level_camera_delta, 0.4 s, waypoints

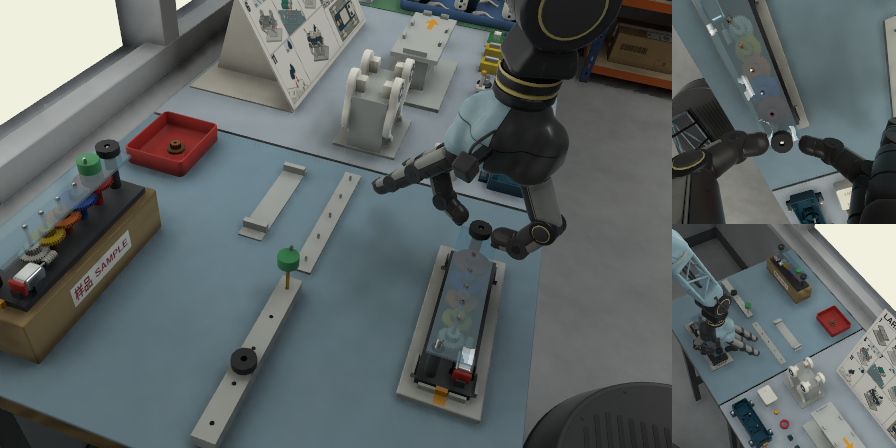R 201 436 497, 0 100 0, -73 0 69, 33, tips 0 -29 158, 30 123 159, 0 27 160, -30 123 158. Camera 502, 5 66 75, 100 -8 0

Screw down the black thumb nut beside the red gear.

R500500499500406499490t500507500i500502498m500495500r500502498
